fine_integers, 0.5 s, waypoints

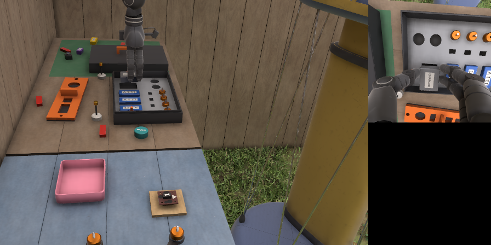R 529 -495 875, -1 -1 -100, 36 93 -1, 43, tips 0 -33 176, 15 33 178, -15 33 178. Base. Camera 1038 614 1412, -48 -71 -52, -85 52 7
52851,-49502,87483,-5715,-30785,170,4325,0,-3291,17633,1517,3268,17824,-1517,3300,17833,0,0,0

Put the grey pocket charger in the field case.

52881,-49466,85979,-5700,-30812,33,2868,0,-2524,17417,1517,2593,17702,-1517,2617,17703,-1,2,3
